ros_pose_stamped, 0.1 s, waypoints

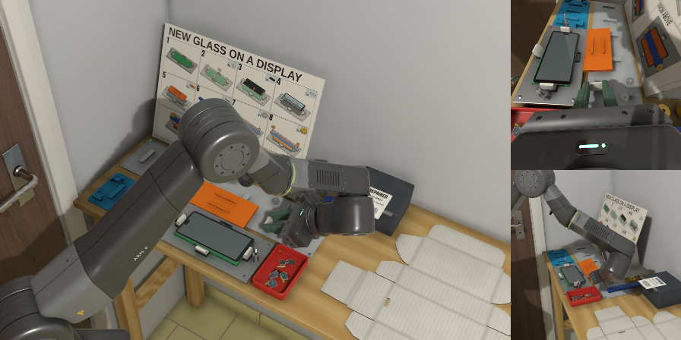R 398 -415 31, 46 67 -59, 88 -46 16, 23. Camera -493 -339 1051, 72 -3 -69, -2 -100 2
pose: {position: {x: 0.3979, y: -0.4152, z: 0.0315}, orientation: {x: -0.741, y: -0.493, z: -0.422, w: 0.170}}
gripper: {position: 0.0229}

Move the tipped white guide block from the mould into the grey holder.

pose: {position: {x: 0.4059, y: -0.4071, z: 0.0219}, orientation: {x: -0.757, y: -0.420, z: -0.439, w: 0.239}}
gripper: {position: 0.0000}
